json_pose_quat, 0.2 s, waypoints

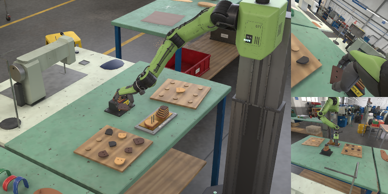R 302 -599 104, 4 -17 -98, 25 -95 18, 49, tips 15 13 124, 24 76 125, 6 79 125, -10 43 55. Base. Camera 1919 545 1283, -74 -46 -49, -52 85 -1
{"arm": {"position": [0.302, -0.599, 0.104], "rotation": [0.088, 0.988, 0.127, 0.007], "gripper": 0.049, "thumb": [0.015, 0.013, 0.124], "index": [0.024, 0.076, 0.125], "middle": [0.006, 0.079, 0.125], "ring": [-0.010, 0.043, 0.055]}, "base": [0.000, 0.000, 0.000]}

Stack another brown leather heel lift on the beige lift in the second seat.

{"arm": {"position": [0.298, -0.570, 0.103], "rotation": [0.071, 0.962, 0.265, -0.005], "gripper": 0.035, "thumb": [0.017, 0.046, 0.117], "index": [0.022, 0.059, 0.121], "middle": [0.005, 0.062, 0.120], "ring": [-0.010, 0.042, 0.056]}}
